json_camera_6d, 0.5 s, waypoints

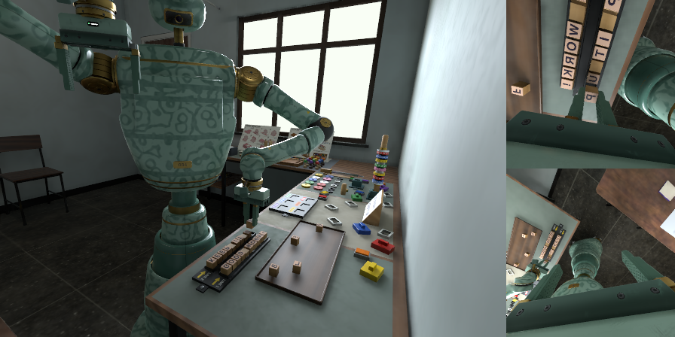R -304 -168 491, -4 97 25, -96 3 -27, 110. L -8 179 822, -3 97 25, -87 -15 47, 21. Base. Camera 437, 4 -97 -24
{"right": {"position": [-0.304, -0.168, 0.491], "rotation": [0.270, 0.248, -0.930, -0.962, 0.030, -0.272], "gripper": 0.110}, "left": {"position": [-0.008, 0.179, 0.822], "rotation": [-0.492, 0.201, -0.847, -0.870, -0.150, 0.470], "gripper": 0.021}, "base": [0.000, 0.000, 0.000]}

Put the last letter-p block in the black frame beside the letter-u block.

{"right": {"position": [-0.304, -0.168, 0.491], "rotation": [0.272, 0.245, -0.931, -0.962, 0.030, -0.273], "gripper": 0.110}, "left": {"position": [-0.008, 0.185, 0.826], "rotation": [-0.492, 0.202, -0.847, -0.870, -0.151, 0.469], "gripper": 0.011}, "base": [0.000, 0.000, 0.000]}
